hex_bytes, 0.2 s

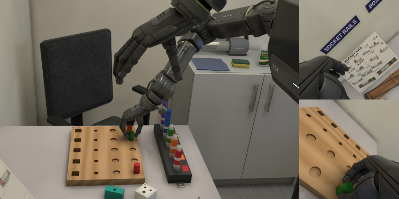R -13 674 1110, 0 100 0, -100 0 -9, 17, tips 12 24 104, 20 54 105, 5 52 105, -8 33 56, -17 33 50. L 17 233 578, 0 100 0, 99 0 13, 81, tips 13 10 103, 18 -89 104, 3 -90 105, -11 -90 102, -24 -88 86. Base. Camera 720, 3 43 90, 100 -7 0

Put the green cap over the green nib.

800800800800800800D748017F27FC7FF7E1808800800800800800800800800800800800800800800800000800800800800800800800800800800800800800800800800800800
